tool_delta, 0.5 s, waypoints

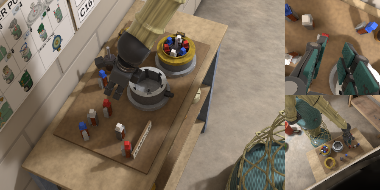R -131 962 697, -32 94 12, 34 -1 94, 30. Camera 1105, -4 82 57, 100 5 0

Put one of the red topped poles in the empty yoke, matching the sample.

R521480524502501494500
